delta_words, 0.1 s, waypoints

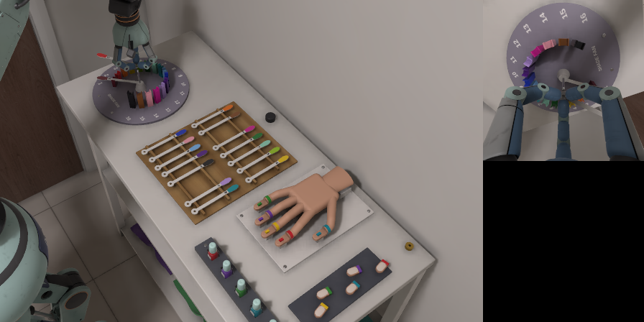R -277 940 1107, 0 100 1, -93 -1 36, 10, tips 0 -13 133, 11 6 133, -11 7 133. Base. Camera 1829, 0 77 64, 100 0 0

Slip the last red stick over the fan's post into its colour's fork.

R down 5 away 1 cw 4 tipleft 1 close 10t500502499i495497496m505498497 B500500500
